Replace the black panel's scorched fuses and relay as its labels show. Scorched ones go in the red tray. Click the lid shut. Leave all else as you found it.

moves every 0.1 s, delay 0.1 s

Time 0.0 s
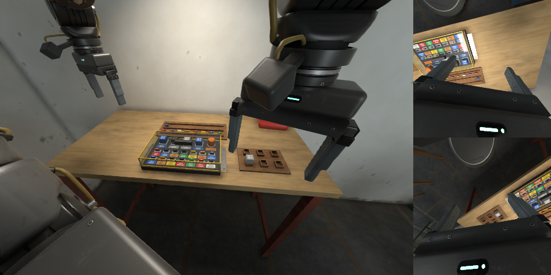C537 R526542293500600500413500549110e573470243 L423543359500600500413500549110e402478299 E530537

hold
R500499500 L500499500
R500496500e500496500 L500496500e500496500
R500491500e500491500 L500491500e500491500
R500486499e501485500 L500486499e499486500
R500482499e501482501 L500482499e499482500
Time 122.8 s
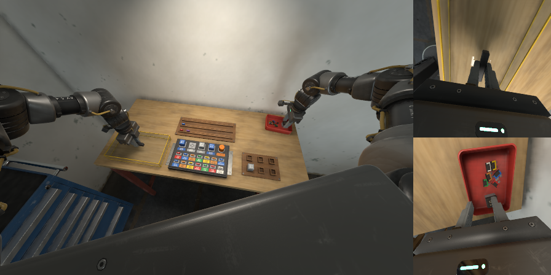C555 R615658383503599510515490598040e626555326 L408659348500600500515500599013e386553304 E486556

R460500457498500501500e508496493
R459500456498500501500e505499495
R460500457497500501500e502501498
R460500457e498501502
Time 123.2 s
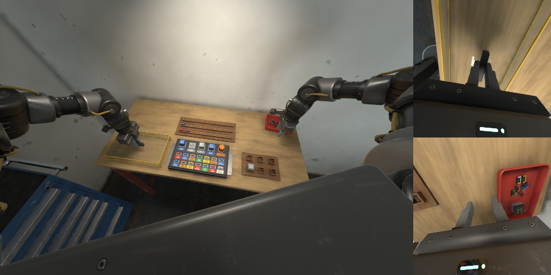C555 R599657366503600507515492599040e630553323 L408659348500600500515500599013e386553304 E486556

R460501456498500501500
R460500457498500501500
R459500456497500501500
R460500457
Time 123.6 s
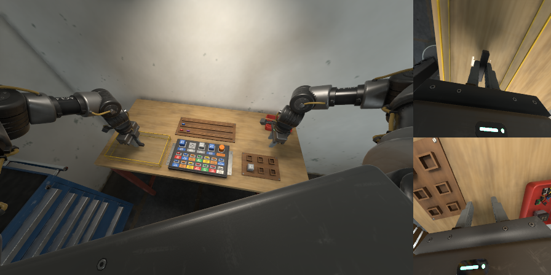C555 R584658349502600505515495599040e628554324 L408659348500600500515500599013e386553304 E486556

R459500457498500501500
R460500458498500501500e473507522
R461500459498500501500e467506525
R468501464498500501500
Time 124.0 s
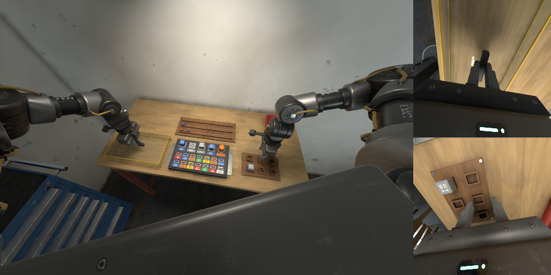C555 R568658332501600502515498599040e620557331 L408659348500600500515500599013e386553304 E486556

R474503471498500501500
R482508480
R488514486
R494518493
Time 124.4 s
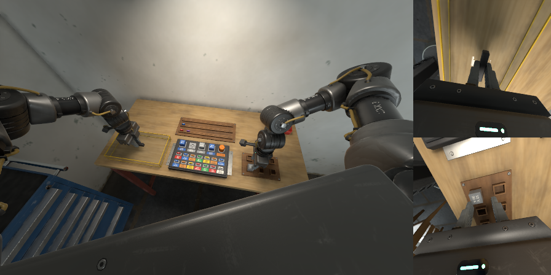C555 R557659321500600500515500599040e609561338 L408659348500600500515500599013e386553304 E486556

R498518497
R500511499
hold
hold
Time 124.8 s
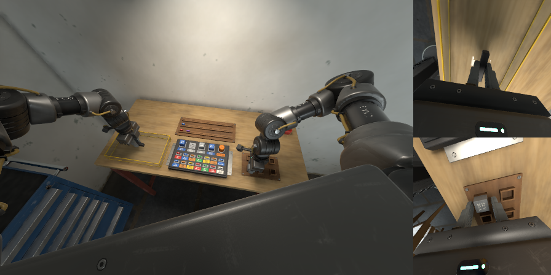C555 R555666319500600500515500599040e606567338 L408659348500600500515500599013e386553303 E486556

hold
R500500499
R500500499500500500460
hold
hold
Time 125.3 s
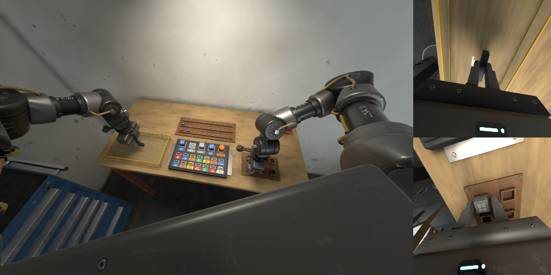C555 R555666319500600500515500599036e606567338 L408659348500600500515500599013e386553304 E486556

hold
R500499499
R500493499
R499485500
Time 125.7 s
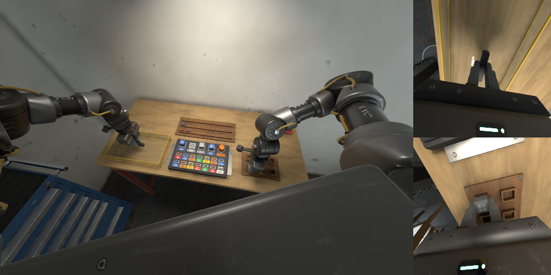C555 R555665318500600500515500599026e606567338 L408659348500600500515500599013e386553304 E486556

R498478501
R494476502
R483478506e480480513
R471481512
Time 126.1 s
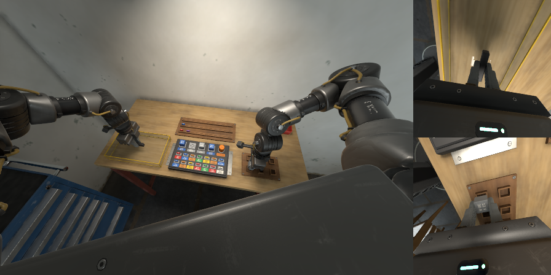C555 R553656319499600500515500599026e603560341 L408659348500600500515500599013e386553304 E486556

R460483518
R452484521
R448489522
R448494522
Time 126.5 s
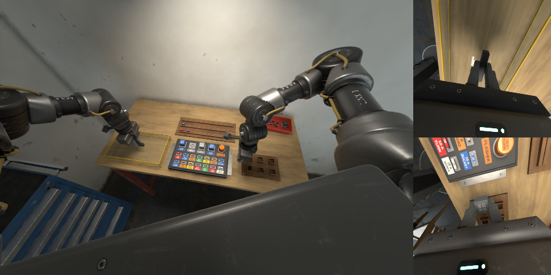C555 R535650327500600500515500599026e585554348 L408659348500600500515500599013e386553303 E486556

R448498522
R447499523e452495507
R447500522
R447499523
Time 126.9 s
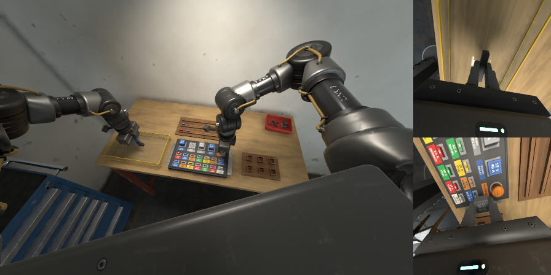C555 R517649335500600500515500599026e571552350 L408658348500600500515500599013e386552303 E486556

R447498522
R448499522
R449500521
R451500521
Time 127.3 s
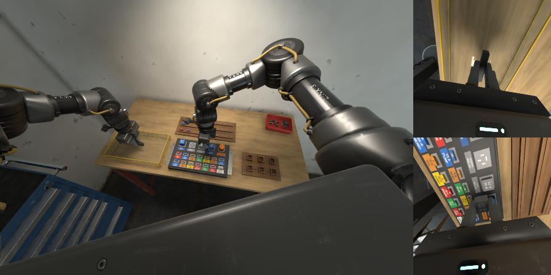C555 R497648343500600500515500599026e553552350 L408658348500600500515500599013e386552303 E486556

R461503517
R472506512
R483512507
R491517504
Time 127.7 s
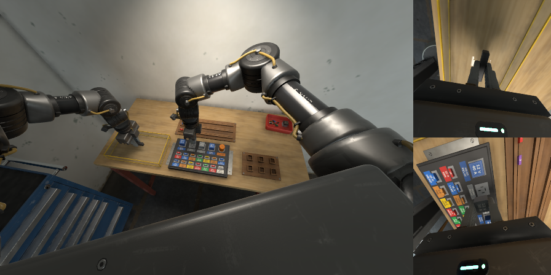C555 R482650349500600500515500599026e538553347 L408658348500600500515500599013e386552303 E486556

R497520502
R499519500
R500512500
hold
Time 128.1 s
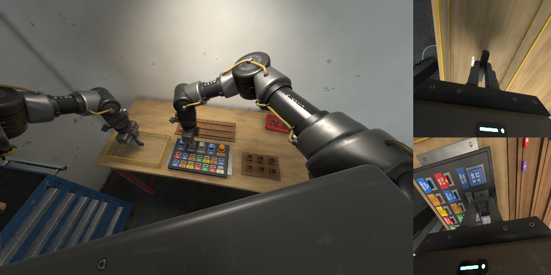C555 R480658350500600500515500599026e534559345 L408658348500600500515500599013e386552303 E486556

hold
hold
R501502500
R501505500
R503506499
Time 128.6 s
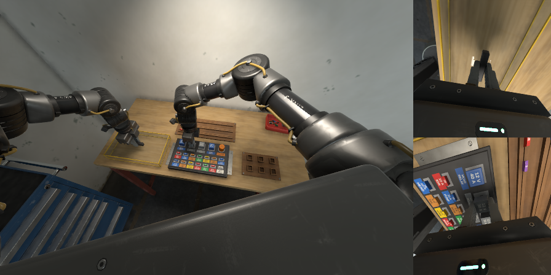C555 R480659350500600500515500599026e534560346 L408658348500600500515500599013e386552303 E486556

R503503499
R502502501
R500503503
R498503502
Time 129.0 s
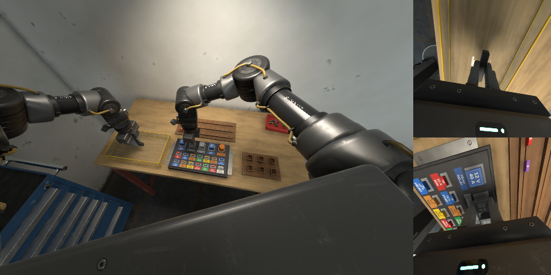C555 R481660351499600500515501599026e534561346 L408658348500600500515500599013e386552304 E486556

R496503500
R497504497
R500506496
R503509497
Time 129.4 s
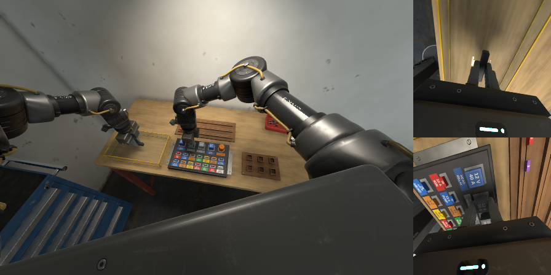C555 R480660350501600501516499599026e532561345 L408658348500600500515500599013e385552304 E486556

R504513499
R501515500
R497516500
R498514500
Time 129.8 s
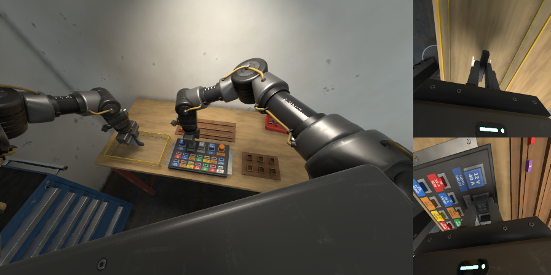C555 R480662351499600501516499599027e534562346 L408658349500600500515500599013e385552304 E486556

R499515500
R500515500
hold
R500509499
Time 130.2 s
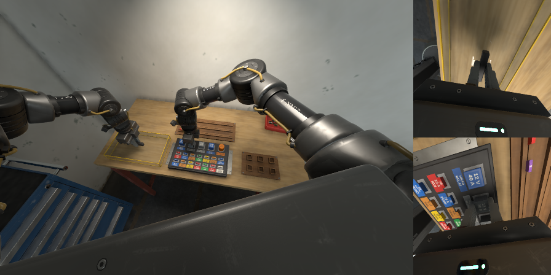C555 R480662352500600500516500599027e532563346 L407658349500600500515500599013e385552305 E486556

R500504499
R500500499
R500498499
R500497499
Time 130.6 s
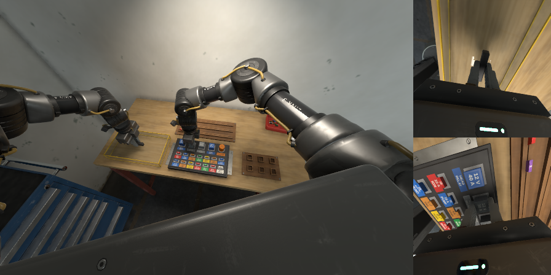C555 R481662350500600500516500599026e534562345 L408658348500600500515500599013e386552303 E486556

hold
hold
R500497500500500500514
hold
hold
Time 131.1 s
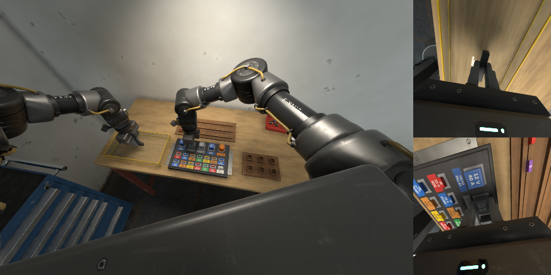C555 R480662350500600500516500599035e533562345 L408658348500600500515500599013e386552303 E486556

hold
R500499499 L500498500
R501491499 L500489500
R502481499 L501478500
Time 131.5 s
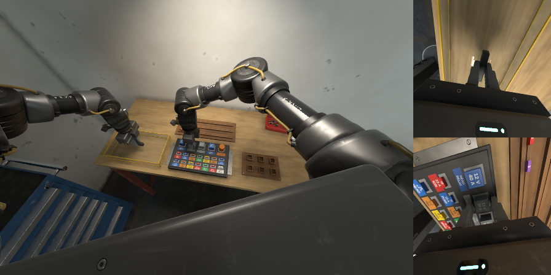C555 R480661350500600500516500599040e533562345 L408658348500600500515500599013e386552303 E486556

R509476499 L503465499
R519478498 L506461497
R535484497 L516465497
R547490496 L528477496
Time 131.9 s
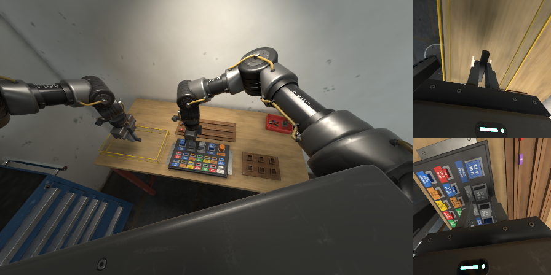C555 R485652350500600500516500599040e538556347 L409645348500600500515500599013e384544302 E486556

R557495496 L543489494
R560496496 L552496492e524497514
R561496496 L558499490e529498516
R561495495 L558499490
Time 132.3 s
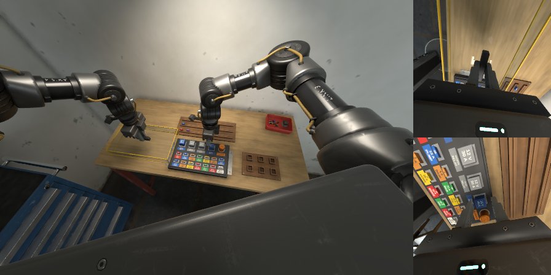C555 R506650348500600500516500599040e558553350 L425641345500600500515500599013e389541305 E486556

R560495494 L558499489
R560495495e557491492 L558498490
R560496495 L558499490
R559496495 L558499490
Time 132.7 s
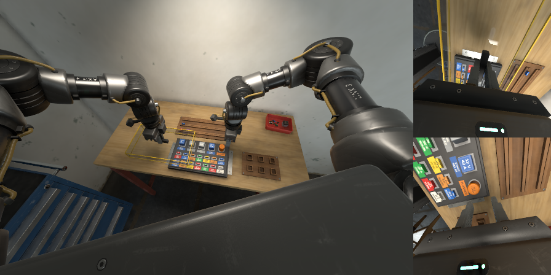C555 R530648347500600501516500599040e581551349 L448641342500600500515500599013e402542311 E486556

R559496495 L558500490
R556495495 L558499490
R547496496 L558499490e548503508
R534498496e529495484 L556499490e548501506
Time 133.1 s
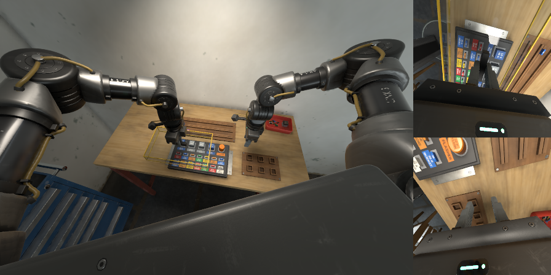C555 R552646345499600500516500599040e603548341 L471641338500600500515500599013e418544316 E486556

R517499498e513497492 L549500492
R505498500 L538502494
L525510496
L514516497
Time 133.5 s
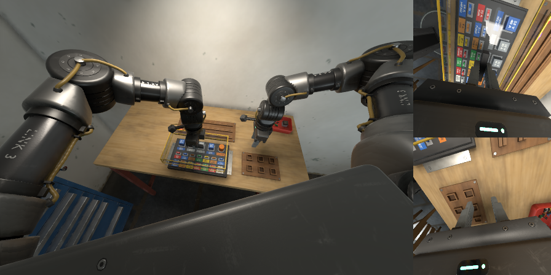C555 R559646345500600500515500599040e612547337 L490643335500600500515500599013e438546318 E486556

L506520498
L502519499
L500512500
hold
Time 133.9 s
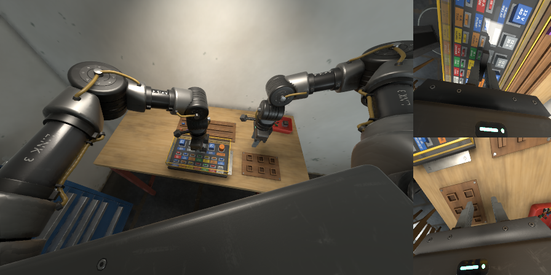C555 R559646345500600500516500599040e612547337 L492650335500600500515500599013e440551318 E486556

hold
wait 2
L499503499
L499506499
L499509499
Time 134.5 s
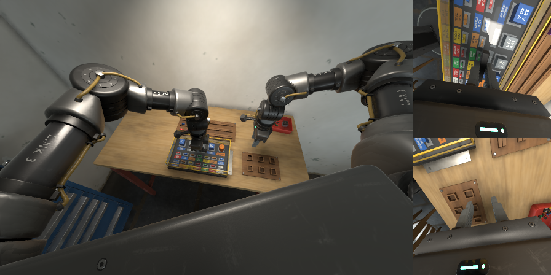C555 R559646345500600500516500599040e612547337 L491650335500600500515500599013e440552318 E486556

L500509500
L500509499
L500511499
L500514500
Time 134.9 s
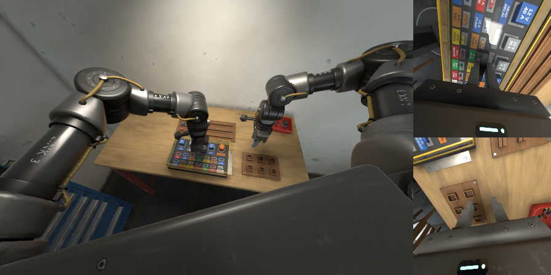C555 R559646345500600500516500599040e612548338 L491653336500600500515500599013e441555319 E486556

L499516500
L499517500
L499516500
L499510500
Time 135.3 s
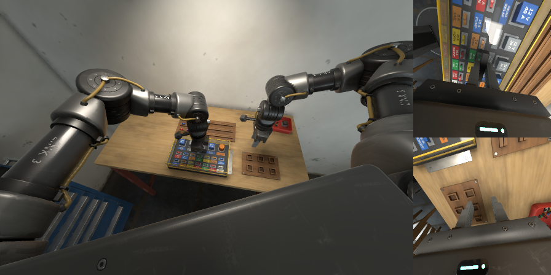C555 R559646345500600501516500599040e612548338 L491653336500600500515500599013e441555320 E486556

L499504500
L499499500
L500496500
L500495500
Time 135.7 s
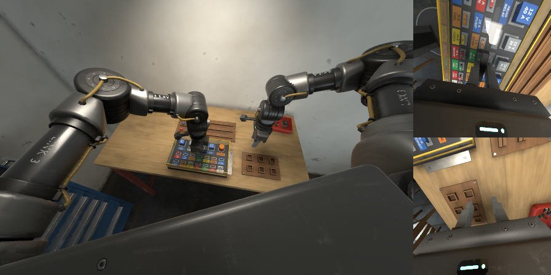C555 R559646345500600500516500599040e612547337 L491653335500600500515500599013e440554318 E486556

hold
hold
hold
L500496500500500500537
hold
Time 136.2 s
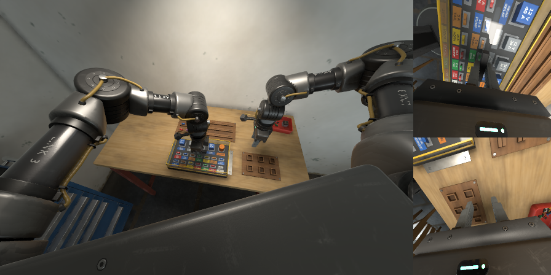C555 R559646345500600500516500599040e612547337 L491653335500600500515500599013e440555318 E486556

hold
L499499499
hold
hold
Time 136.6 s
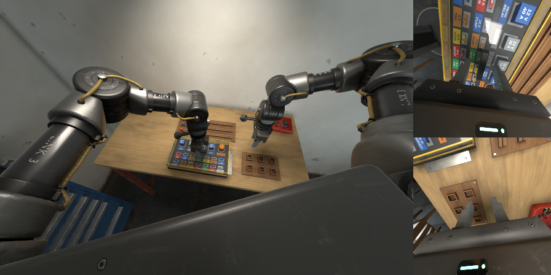C555 R559646345500600500516500599040e612547337 L491652335500600500515500599050e440554318 E486556

L500499499
L500493499
L500484499e500484501
L500472498e497475501
